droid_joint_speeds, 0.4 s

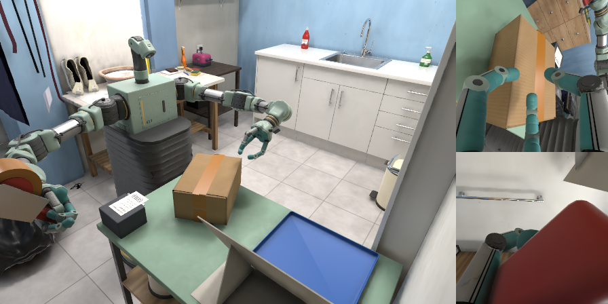R joints 87 76 -76 65 -46 20 58, 660 -643 1082, 100 4 -1, -3 89 46, 22, tips 0 1 137, -13 -11 91, 33 -20 83. L joints 88 17 -69 43 -76 95 -100, 647 4 981, -8 -89 -45, -4 -45 89, 40, tips 0 28 147, 24 -14 147, -25 -14 147. Torso joints 219. Base. Camera 1230 -787 1544, -56 66 -50, 76 65 1

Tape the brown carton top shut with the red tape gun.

[0.24, -0.10, -0.45, -0.08, -0.73, 0.91, 0.04, 0.95, 0.000, 0.000, 0.000, 0.000, 0.000, 0.000, 0.000, 0.000, 0.000, 0.00, 0.00, 0.00, 0.00, 0.00, 0.00, 0.00, 0.72, 0.000, 0.000, 0.000, 0.000, 0.000, 0.000, 0.000, 0.000, 0.000, 0.000, 0.000, 0.000, 0.000]
